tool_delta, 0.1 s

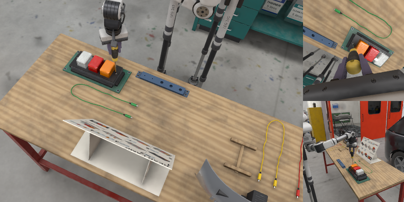R -95 881 782, -1 100 1, -94 0 -33, 31. Base. Camera 1106, 7 86 51, 100 -8 0

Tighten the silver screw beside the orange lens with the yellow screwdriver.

R499500500500500447491
